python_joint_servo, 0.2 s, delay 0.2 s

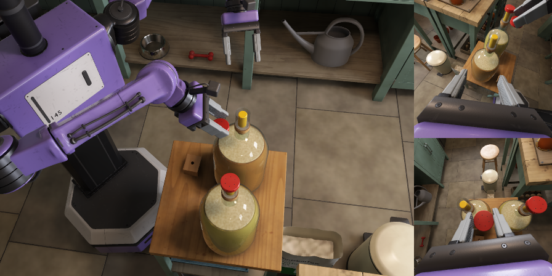R joints 116 1 88 80 72 73 19, 514 191 397, 44 43 -79, 70 -72 0, 44. L joints 77 119 120 124 -29 -72 165, 403 394 377, 56 -47 -68, -64 -77 0, 69. Torso joints 708. Base. Camera 866 -169 1172, -39 34 -86, 71 70 -4
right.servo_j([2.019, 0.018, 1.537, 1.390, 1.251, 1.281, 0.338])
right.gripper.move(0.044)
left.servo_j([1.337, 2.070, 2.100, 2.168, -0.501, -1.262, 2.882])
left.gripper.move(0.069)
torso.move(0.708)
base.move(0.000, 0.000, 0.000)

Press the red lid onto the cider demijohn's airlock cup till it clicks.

right.servo_j([2.017, 0.023, 1.538, 1.390, 1.252, 1.279, 0.335])
right.gripper.move(0.034)
left.servo_j([1.334, 2.062, 2.104, 2.168, -0.507, -1.260, 2.888])
base.move(-0.009, 0.000, 0.102)
